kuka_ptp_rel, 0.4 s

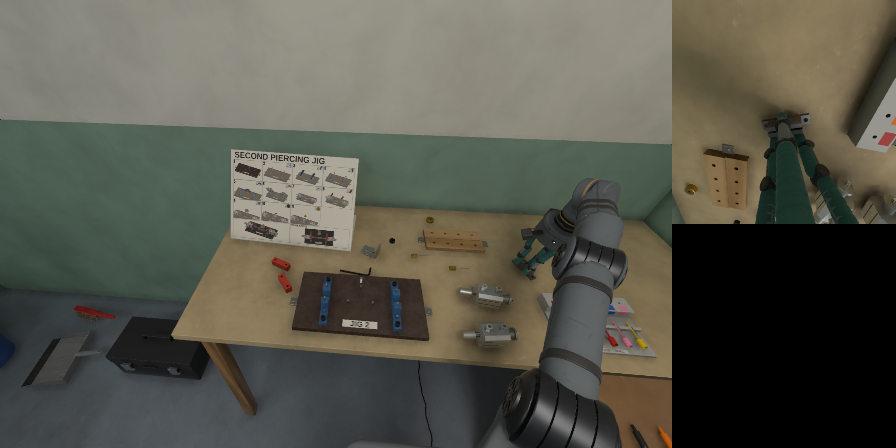R joints 44 -14 73 22 -21 95 -21, 671 -349 27, 16 6 -99, -60 -78 -15, 28. Torso joints 672. Base. Camera 24 176 714, 75 7 -66, 9 -100 0

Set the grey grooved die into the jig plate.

PTP_REL {A1 -4.67, A2 5.92, A3 -2.91, A4 -0.88, A5 -2.20, A6 5.18, A7 -2.99}
GRIP(0.4)
